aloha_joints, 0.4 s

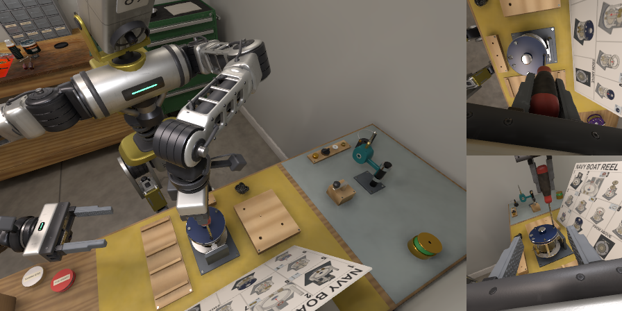R joints 92 101 -110 124 -8 39 -101, 366 -239 237, 44 88 -18, 89 -45 0, 66. L joints 108 -1 -97 63 109 -92 -59, 479 -52 254, 0 0 -100, 84 -54 0, 29. Torso joints 473. Base. Camera 716 -120 692, -55 37 -75, 60 80 -5
[1.887, -0.022, -1.698, 1.099, 1.909, -1.601, -1.034, 0.26, 1.613, 1.760, -1.923, 2.156, -0.148, 0.672, -1.760, 0.60, 0.473, 0.000, 0.000, 0.000]

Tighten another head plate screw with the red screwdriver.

[1.837, -0.009, -1.626, 1.111, 1.839, -1.642, -1.925, 0.00, 1.613, 1.759, -1.923, 2.155, -0.148, 0.672, -1.759, 0.60, 0.472, 0.000, 0.000, 0.000]
